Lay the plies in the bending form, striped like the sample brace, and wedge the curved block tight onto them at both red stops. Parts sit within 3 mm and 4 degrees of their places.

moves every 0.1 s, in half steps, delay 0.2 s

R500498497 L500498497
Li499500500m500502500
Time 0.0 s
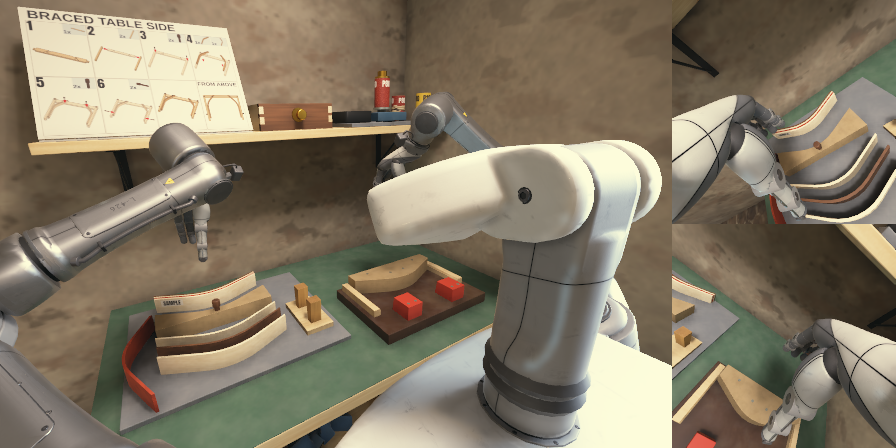C518 R533552454500600500448500585104t509490633i525612635m507613635r489613631e616552422 L424562408500600500552500415104t509510633i525388635m506387635r489387631e395549315

Li497500500m499521498r499511501
Li494500500m498547484r499545493
Li493500500m500559458r500563468
Lm501542454r501554444
Li497500500m502518466r502525449
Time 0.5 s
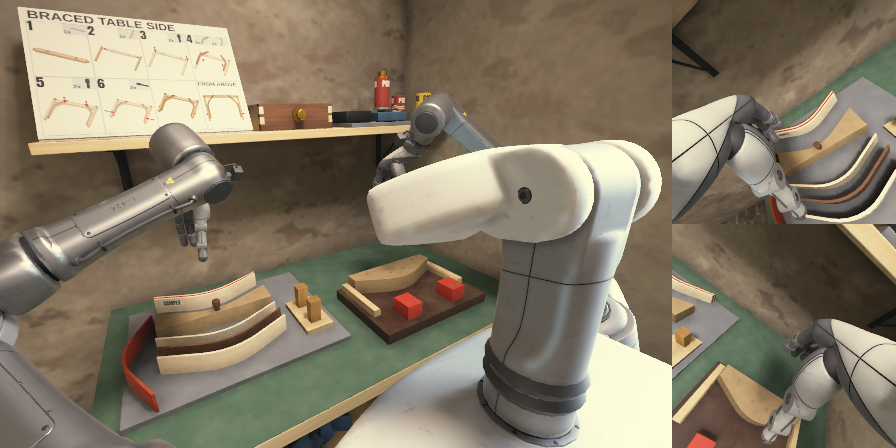C518 R533552454500600500448500585104t509490633i525612635m507613635r489613631e616552422 L424562408500600500552500415078t509510633i518387634m505444607r487443613e395548315

hold
Lm500501493
Lt500498501i500503501m500500495r500500498
R502484491 L500502497t501494501i500507501
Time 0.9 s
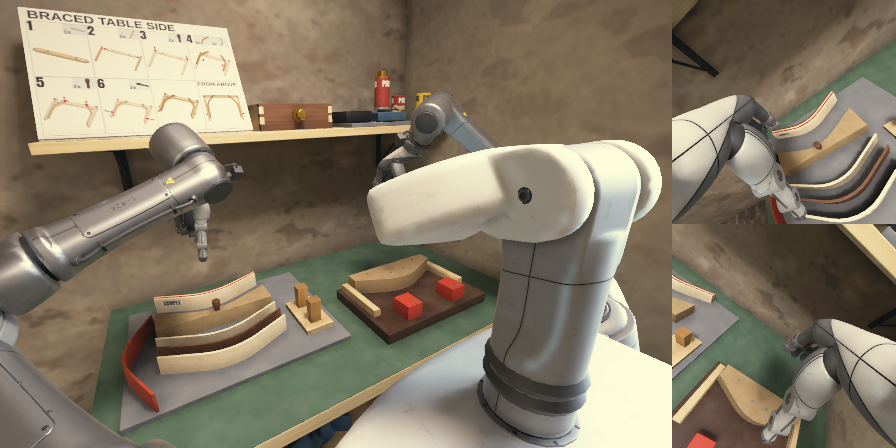C518 R533552454500600500448500585104t509490633i525612635m507613635r489613631e616552422 L424562408500600500552500415073t509510633i516388634m506453583r489456572e395548315

R507464482e502470491 L500506497t501491501i500510501
R515438470e508444481 L501510496t502490500i500510500
R522414458e508432475 L500510494t501493500i500510500
R525400453e506426471 L500510494i500510500
